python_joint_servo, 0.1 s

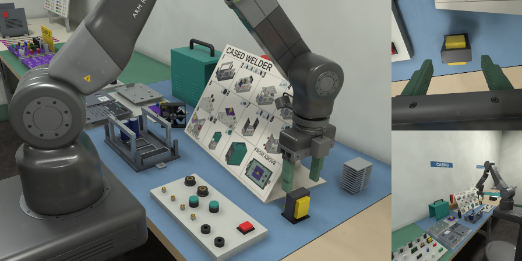R joints 19 46 94 1 40 74, 483 -212 895, 0 1 -100, 100 -6 0, 68. Torso joints 511. Base. Camera -75 -642 1339, 51 74 -44, 83 -56 0
arm.servo_j([0.329, 0.802, 1.637, 0.009, 0.705, 1.291])
arm.gripper.move(0.068)
torso.move(0.511)
base.move(0.000, 0.000, 0.000)

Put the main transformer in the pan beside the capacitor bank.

arm.servo_j([0.330, 0.824, 1.644, 0.010, 0.676, 1.289])
